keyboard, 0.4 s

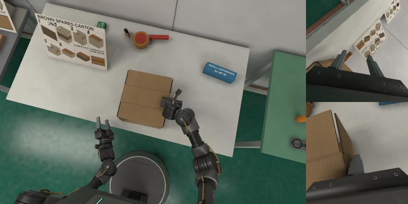R 108 1135 266, 11 87 47, 97 0 -24, 0. L -303 1186 149, -24 28 93, -50 -86 12, 61. Base. Camera 1271, 0 98 22, 100 0 0

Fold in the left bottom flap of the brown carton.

L> d9 r4 s6 i2 e5 j16
